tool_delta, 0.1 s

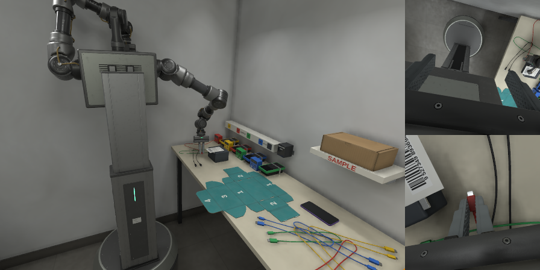R 12 614 1417, 7 95 -30, -98 0 -21, 11. L -470 13 1363, 0 100 0, 91 0 41, 110. Base. Camera 653, 1 32 95, 100 -3 0

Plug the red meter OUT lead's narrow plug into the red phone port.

R510499469489501534489 L500500500 B500500500
